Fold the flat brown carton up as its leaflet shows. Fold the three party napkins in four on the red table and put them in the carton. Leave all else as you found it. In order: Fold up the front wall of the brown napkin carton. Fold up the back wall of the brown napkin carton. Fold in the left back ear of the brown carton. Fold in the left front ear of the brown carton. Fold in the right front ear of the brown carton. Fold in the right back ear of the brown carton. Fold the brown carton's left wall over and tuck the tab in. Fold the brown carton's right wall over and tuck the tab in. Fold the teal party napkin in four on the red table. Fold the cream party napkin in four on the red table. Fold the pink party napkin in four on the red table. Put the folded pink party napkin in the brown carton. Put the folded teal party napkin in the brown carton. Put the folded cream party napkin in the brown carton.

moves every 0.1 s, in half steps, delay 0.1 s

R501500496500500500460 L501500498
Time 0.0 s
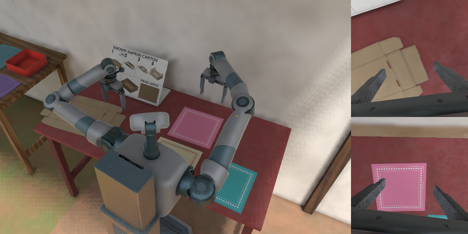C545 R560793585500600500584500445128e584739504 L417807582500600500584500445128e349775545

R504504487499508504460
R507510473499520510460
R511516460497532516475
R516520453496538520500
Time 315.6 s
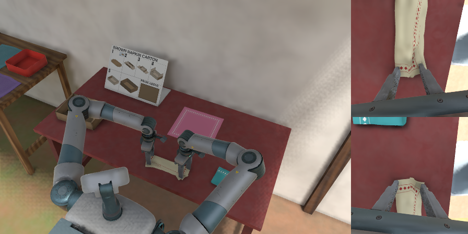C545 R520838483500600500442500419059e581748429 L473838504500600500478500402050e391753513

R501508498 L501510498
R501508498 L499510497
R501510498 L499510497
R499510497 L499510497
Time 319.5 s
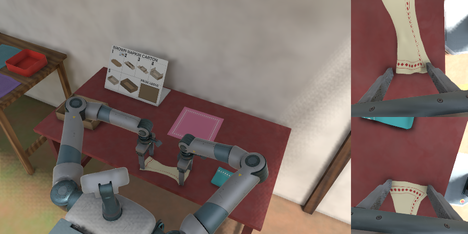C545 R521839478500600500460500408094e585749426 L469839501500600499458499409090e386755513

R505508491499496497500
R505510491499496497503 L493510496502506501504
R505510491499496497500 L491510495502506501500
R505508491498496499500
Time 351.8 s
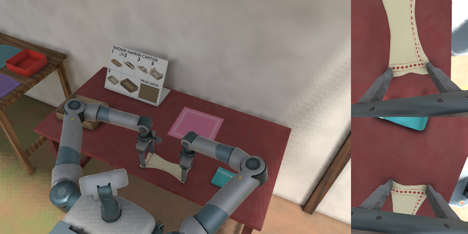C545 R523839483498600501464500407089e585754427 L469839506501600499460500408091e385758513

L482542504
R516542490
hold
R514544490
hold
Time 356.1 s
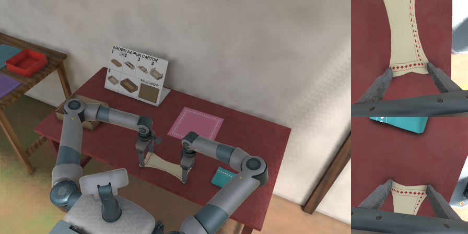C545 R524839482500600500463500407091e585754427 L468839506500600500460500408093e386758513

R489522501496498501490 L509522490
R487522500 L509522490497500501497
R487522500497498501507 L509522490
R489522501 L507522492
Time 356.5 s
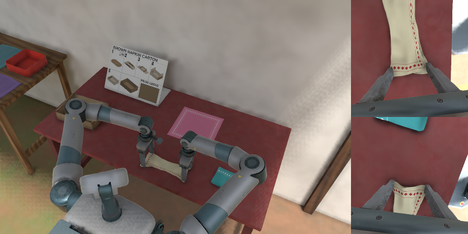C545 R523839483500600500463500407081e585753428 L469839506499600500460500408087e387758513

L504522493
hold
L502522494
L502522494496500501503
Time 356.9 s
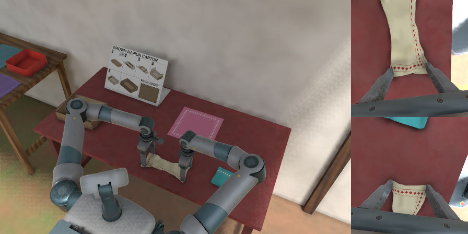C545 R522839483500600500463500407088e584753429 L470839505499600500460500408087e388758513

hold
hold
L499522496497502501497
hold
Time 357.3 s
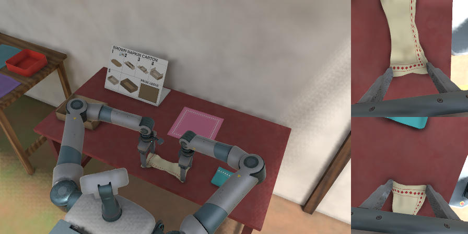C545 R522839483500600500463500407088e584753429 L471839505500600500460500408089e388758513

hold
L499522497
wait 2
R497516497497500501497 L499514497
R497506497 L499506497
R496494499497502501500 L499494497
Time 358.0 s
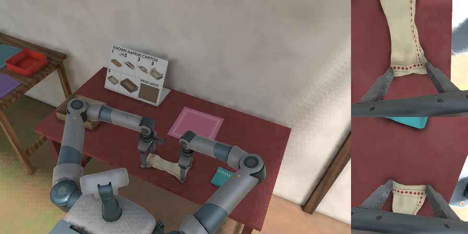C545 R522839483500600500463500407086e584753429 L471839505499600500460500408087e388758513

R494482498 L501480496
R492468499497504501500 L504468495498502499500
R490460499500506500500 L506460494
R487460500500508500500 L506460494499504497500
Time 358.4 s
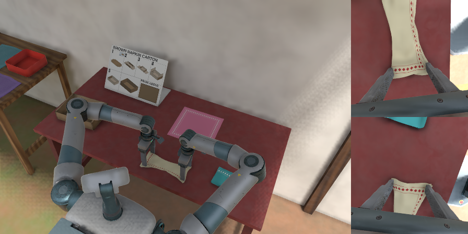C545 R521836484499600499462499408085e583751429 L471836505499600499459499409087e388755513

R487464502500508500503 L508462494
R486464504 L510464495
R488464504 L513464494
R486464504 L513464492
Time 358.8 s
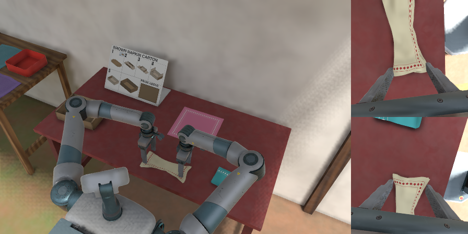C545 R519829484499600499458499409088e582747429 L472829504500600498458498409087e388752513

R486466504 L513464492e518472496
R488472504 L513472492
R491478503 L510478495
L506488496
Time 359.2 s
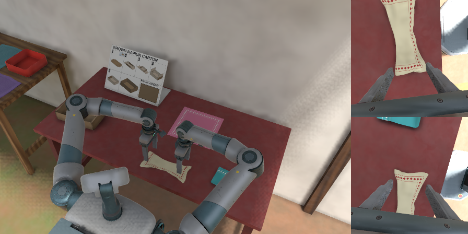C545 R517823485499600499458499409088e580744430 L475823503500600498458499409087e391749512

hold
hold
hold
R508500494 L503502497502494501497
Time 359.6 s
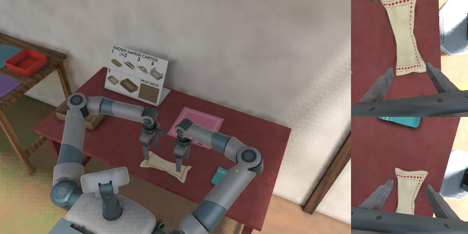C545 R517822485499600499458498409088e580744430 L475822503500600498458498409087e391748512

R518498489501500503500 L506502496502486501495
R532496481503500503500 L508504494502476501500
R541496478503500505500 L511504493500468500497
R546494475503500505500e540500454 L511504493500464500500
